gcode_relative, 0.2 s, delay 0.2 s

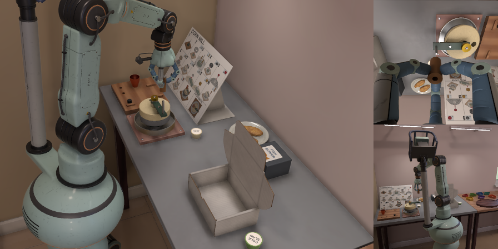R 363 61 277, 1 0 -100, 75 66 1, 18, tips 0 -17 131, 15 8 131, -15 8 132. Base. Camera -474 -962 1082, 55 58 -60, 74 -67 3

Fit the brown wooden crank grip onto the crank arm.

G91 G1 X1.1 Y0.4 Z-6.0 A0.0 B0.0 C0.0 S3.2
M100 (index) 0.1 -1.2 0.1
